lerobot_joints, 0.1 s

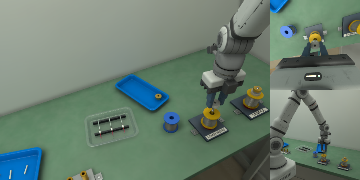R joints 19 28 120 0 32 -20, 488 -146 127, 1 0 -100, 2 -100 0, 30. Torso joints 536. Base. Camera 113 195 608, 72 -16 -68, -26 -96 -5
{"j1.pos": 18.8, "j2.pos": 27.8, "j3.pos": 119.7, "j4.pos": 0.1, "j5.pos": 32.1, "j6.pos": -19.9, "grip.pos": 28, "t1.pos": 535.8, "forward.pos": 0.0, "left.pos": 0.0, "turn_left.pos": 0.0}

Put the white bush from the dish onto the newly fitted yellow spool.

{"j1.pos": 18.8, "j2.pos": 29.9, "j3.pos": 119.8, "j4.pos": 0.1, "j5.pos": 30.0, "j6.pos": -20.4, "grip.pos": 22, "t1.pos": 535.8, "forward.pos": 0.2, "left.pos": 0.0, "turn_left.pos": 0.0}
